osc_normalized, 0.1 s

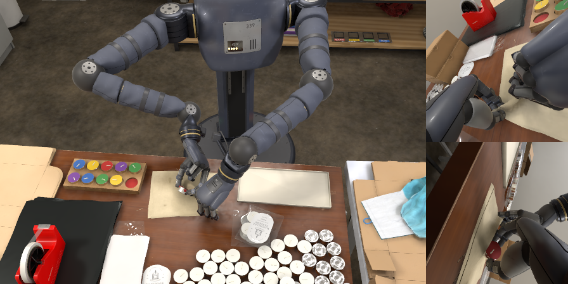R 556 -232 30, 62 -59 -52, 68 73 0, 31, tips 15 24 124, 24 70 125, 6 68 125, -10 43 56, -22 42 51. L 627 -166 17, 0 0 -100, -46 89 0, 2, tips 15 -36 125, 21 -53 126, 4 -54 125, -12 -48 122, -28 -52 110. Base. Camera 1262 -166 1032, -66 2 -76, 10 99 -5

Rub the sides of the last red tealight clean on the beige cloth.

[-0.066, -0.068, 0.004, 0.000, 0.000, 0.000, 0.68, 0.000, 0.000, 0.000, 0.000, 0.000, 0.000, 0.000, 0.000, 0.000, 0.000, 0.000, 0.000, 0.000, 0.000, 0.000, 0.000, 0.000, 0.000, 0.000, 0.000, 0.000, 1.00, -0.001, -0.018, 0.003, 0.000, 0.000, 0.000, 0.000, 0.009, 0.001, 0.000, 0.000, 0.000, 0.000, 0.000, 0.000, 0.000, 0.000, 0.000]
